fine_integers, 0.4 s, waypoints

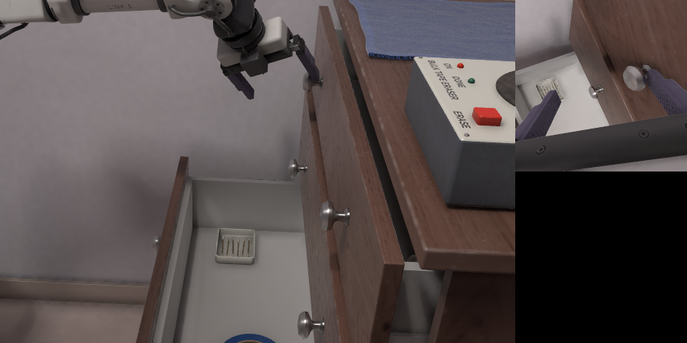R 884 -120 712, 63 -11 -77, 37 -83 42, 110. Camera 64 -730 1125, 68 54 -50, 64 -77 5
88390,-11989,71195,26055,7376,8813,11000

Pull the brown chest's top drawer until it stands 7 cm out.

86292,-8540,70309,26472,7672,8671,11000
